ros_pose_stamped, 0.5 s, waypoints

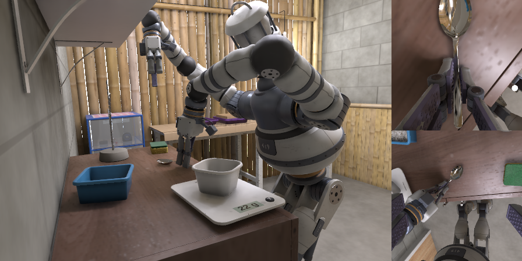R 436 -165 283, 8 30 -95, -21 -93 -31, 120. L 398 -13 22, 15 -21 -97, -81 -58 0, 7. Camera 681 743 245, -39 -91 -16, -91 40 -4
right_pose: {position: {x: 0.4364, y: -0.1646, z: 0.2832}, orientation: {x: -0.982, y: 0.108, z: -0.021, w: 0.155}}
right_gripper: {position: 0.1200}
left_pose: {position: {x: 0.3981, y: -0.0130, z: 0.0224}, orientation: {x: 0.881, y: -0.454, z: 0.118, w: 0.058}}
left_gripper: {position: 0.0072}

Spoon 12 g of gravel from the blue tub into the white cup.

right_pose: {position: {x: 0.4366, y: -0.1645, z: 0.2830}, orientation: {x: -0.982, y: 0.108, z: -0.021, w: 0.155}}
left_pose: {position: {x: 0.4153, y: 0.0013, z: 0.0624}, orientation: {x: 0.884, y: -0.450, z: 0.114, w: 0.060}}
left_gripper: {position: 0.0000}
